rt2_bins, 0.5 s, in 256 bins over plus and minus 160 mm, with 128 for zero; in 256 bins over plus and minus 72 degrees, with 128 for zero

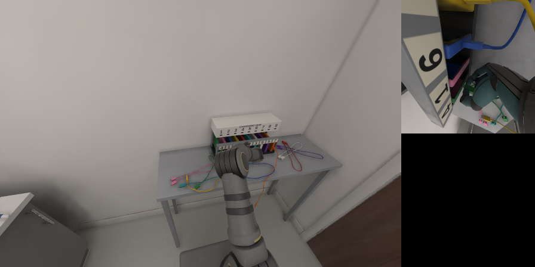R 564 -96 915, 66 75 -2, -2 -2 -100, 3, tips 13 28 91, 16 49 92, 6 38 52. Base. Camera 24 141 1503, 79 -17 -59, -21 -98 0

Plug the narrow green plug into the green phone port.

0 125 127 128 127 131 138 255 129 129 127 129 128 128 128 128 128 128 128 128
